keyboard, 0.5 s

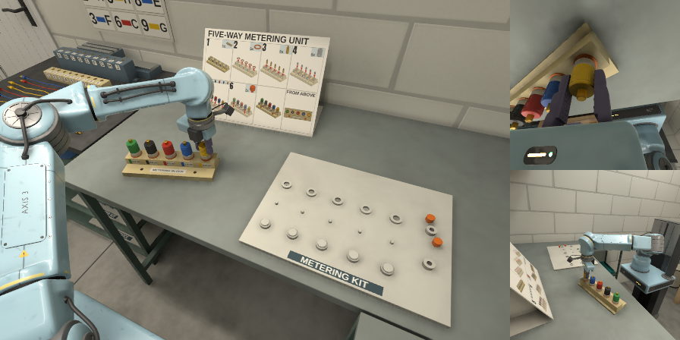R -161 521 617, 0 100 0, 85 0 -52, 28. Base. Camera 599, -4 70 71, 100 5 0

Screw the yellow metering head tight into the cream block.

> d5 r1 s1 q3 z15
